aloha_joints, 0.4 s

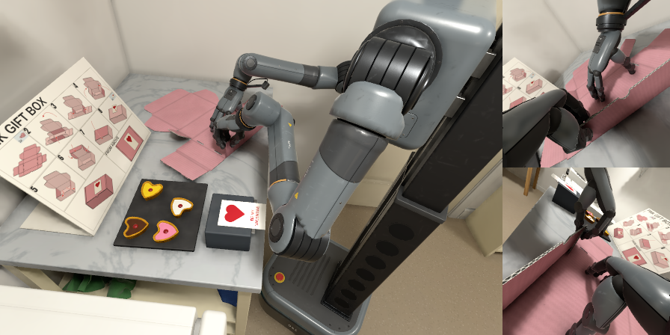R joints 23 15 -30 88 54 -76 -55, 522 -17 15, 2 1 -100, 3 100 1, 96, tips 17 -12 121, 29 107 123, 6 118 123, -18 106 121. L joints 0 35 -50 124 -11 -73 58, 435 100 56, 5 0 -100, -100 4 -5, 1, tips 16 -40 121, 25 -58 124, 6 -57 122, -13 -56 121. Torso joints 734. Base. Camera 34 660 646, 35 -61 -71, -84 -55 6
[0.001, 0.615, -0.866, 2.159, -0.191, -1.268, 1.020, 0.01, 0.016, -0.040, 0.121, 0.025, -0.058, 0.124, 0.006, -0.057, 0.122, -0.013, -0.056, 0.121, 0.403, 0.255, -0.519, 1.532, 0.945, -1.322, -0.957, 1.00, 0.017, -0.012, 0.121, 0.029, 0.107, 0.123, 0.006, 0.118, 0.123, -0.018, 0.106, 0.121, 0.734, 0.000, 0.000, 0.000]

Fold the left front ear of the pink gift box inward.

[0.011, 0.628, -0.860, 2.171, -0.149, -1.261, 0.991, 0.02, 0.015, -0.039, 0.120, 0.025, -0.059, 0.124, 0.006, -0.058, 0.123, -0.013, -0.058, 0.121, 0.406, 0.248, -0.533, 1.479, 0.941, -1.307, -0.970, 0.96, 0.020, -0.009, 0.122, 0.029, 0.106, 0.123, 0.006, 0.111, 0.126, -0.018, 0.107, 0.121, 0.733, 0.000, 0.000, -0.001]
